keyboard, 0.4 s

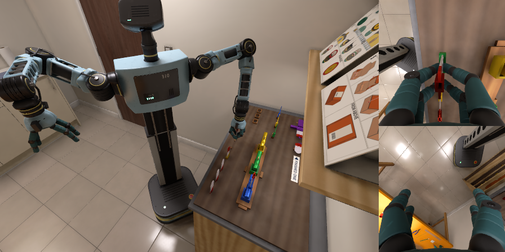R -513 455 452, 0 100 0, 93 0 37, 112, tips 19 -66 131, 19 66 131, -19 66 131, -19 -66 131. L 269 776 782, 0 100 0, 88 0 -48, 0, tips 19 6 129, 19 -6 130, -19 -4 130, -19 4 130. Base. Camera 1725, -2 66 75, 100 3 0

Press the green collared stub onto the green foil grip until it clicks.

L> d17 r40 s77
